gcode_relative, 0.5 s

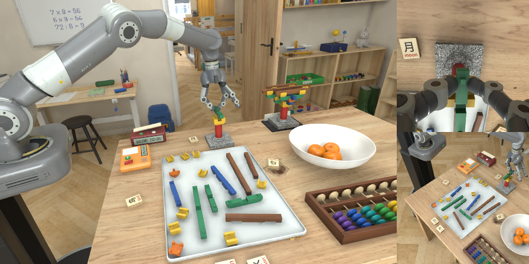R 772 141 171, 5 -3 -100, 96 -26 5, 10, tips 0 -18 175, 30 103 174, 0 15 178, -30 96 176. Base. Camera 276 -743 552, 37 81 -45, 89 -44 -7

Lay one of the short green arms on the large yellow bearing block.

G91 G1 X-0.5 Y1.9 Z-10.3 A0.7 B-0.1 C0.1 S0.0
